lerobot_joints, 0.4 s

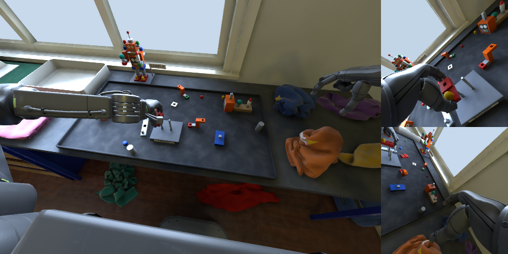R joints 115 82 -94 115 98 -69 4, 499 -319 282, 0 0 -100, 87 50 0, 69, tips 13 -1 105, 20 80 105, 6 80 105, -8 34 55, -18 33 50. L joints 103 61 -115 133 39 -66 87, 502 190 121, 8 -1 -100, -100 2 -8, 52, tips 13 -8 105, 20 -72 106, 6 -72 105, -8 -36 47, -18 -35 43. Torso joints 608. Base. Camera 169 10 551, 58 9 -81, 14 -99 -1
{"right_j1.pos": 114.7, "right_j2.pos": 82.0, "right_j3.pos": -93.8, "right_j4.pos": 114.6, "right_j5.pos": 98.2, "right_j6.pos": -68.7, "right_j7.pos": 4.2, "right_grip.pos": 85, "right_thumb_x.pos": 12.8, "right_thumb_y.pos": -1.3, "right_thumb_z.pos": 104.5, "right_index_x.pos": 19.9, "right_index_y.pos": 79.7, "right_index_z.pos": 105.2, "right_middle_x.pos": 5.5, "right_middle_y.pos": 80.1, "right_middle_z.pos": 104.9, "right_ring_x.pos": -8.1, "right_ring_y.pos": 33.9, "right_ring_z.pos": 55.3, "right_little_x.pos": -17.9, "right_little_y.pos": 33.0, "right_little_z.pos": 50.3, "left_j1.pos": 102.5, "left_j2.pos": 60.7, "left_j3.pos": -115.3, "left_j4.pos": 133.3, "left_j5.pos": 39.0, "left_j6.pos": -66.1, "left_j7.pos": 87.0, "left_grip.pos": 65, "left_thumb_x.pos": 12.9, "left_thumb_y.pos": -7.6, "left_thumb_z.pos": 104.7, "left_index_x.pos": 19.9, "left_index_y.pos": -72.1, "left_index_z.pos": 105.5, "left_middle_x.pos": 5.6, "left_middle_y.pos": -72.4, "left_middle_z.pos": 105.3, "left_ring_x.pos": -8.3, "left_ring_y.pos": -35.7, "left_ring_z.pos": 47.4, "left_little_x.pos": -18.4, "left_little_y.pos": -35.0, "left_little_z.pos": 42.5, "t1.pos": 608.1, "forward.pos": 0.0, "left.pos": 0.0, "turn_left.pos": 0.0}

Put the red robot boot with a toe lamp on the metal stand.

{"right_j1.pos": 114.7, "right_j2.pos": 81.9, "right_j3.pos": -93.8, "right_j4.pos": 114.6, "right_j5.pos": 98.2, "right_j6.pos": -68.7, "right_j7.pos": 4.2, "right_grip.pos": 85, "right_thumb_x.pos": 12.8, "right_thumb_y.pos": -1.2, "right_thumb_z.pos": 104.6, "right_index_x.pos": 20.1, "right_index_y.pos": 80.0, "right_index_z.pos": 105.2, "right_middle_x.pos": 5.5, "right_middle_y.pos": 80.3, "right_middle_z.pos": 104.9, "right_ring_x.pos": -8.0, "right_ring_y.pos": 33.7, "right_ring_z.pos": 55.9, "right_little_x.pos": -17.6, "right_little_y.pos": 32.2, "right_little_z.pos": 49.9, "left_j1.pos": 98.2, "left_j2.pos": 60.0, "left_j3.pos": -116.4, "left_j4.pos": 131.9, "left_j5.pos": 33.6, "left_j6.pos": -64.8, "left_j7.pos": 89.3, "left_grip.pos": 47, "left_thumb_x.pos": 13.8, "left_thumb_y.pos": -26.4, "left_thumb_z.pos": 102.5, "left_index_x.pos": 19.1, "left_index_y.pos": -61.9, "left_index_z.pos": 105.2, "left_middle_x.pos": 5.5, "left_middle_y.pos": -63.1, "left_middle_z.pos": 104.2, "left_ring_x.pos": -8.4, "left_ring_y.pos": -35.4, "left_ring_z.pos": 47.7, "left_little_x.pos": -18.1, "left_little_y.pos": -35.0, "left_little_z.pos": 42.4, "t1.pos": 608.1, "forward.pos": 0.0, "left.pos": 0.0, "turn_left.pos": 0.0}
